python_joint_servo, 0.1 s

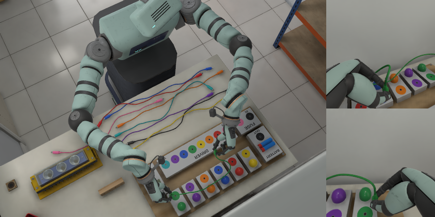R joints 98 64 -54 70 89 -66 91, 791 -255 943, 30 54 -79, 87 -49 0, 1, tips 12 30 104, 13 50 105, 5 38 54. L joints 117 40 -66 61 102 -64 81, 745 -29 990, 0 -62 -79, -100 -1 1, 1, tips 12 -30 104, 14 -50 105, 6 -38 53. Torso joints 84. Base. Camera 944 -352 2180, -34 18 -92, 50 87 -1
right.servo_j([1.719, 1.116, -0.946, 1.216, 1.550, -1.155, 1.586])
right.gripper.move(0.001)
right.move_thumb(0.012, 0.030, 0.104)
right.move_index(0.013, 0.050, 0.105)
right.move_middle(0.005, 0.038, 0.054)
left.servo_j([2.046, 0.691, -1.152, 1.062, 1.784, -1.113, 1.421])
left.gripper.move(0.001)
left.move_thumb(0.012, -0.030, 0.104)
left.move_index(0.014, -0.050, 0.105)
left.move_middle(0.006, -0.038, 0.053)
torso.move(0.084)
base.move(0.000, 0.000, 0.000)

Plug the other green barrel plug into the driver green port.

right.servo_j([1.695, 1.114, -0.948, 1.216, 1.523, -1.125, 1.589])
right.gripper.move(0.000)
right.move_thumb(0.013, 0.034, 0.103)
right.move_index(0.013, 0.046, 0.104)
left.servo_j([2.050, 0.632, -1.141, 0.976, 1.779, -1.091, 1.374])
left.gripper.move(0.000)
left.move_thumb(0.013, -0.041, 0.100)
left.move_index(0.015, -0.039, 0.101)
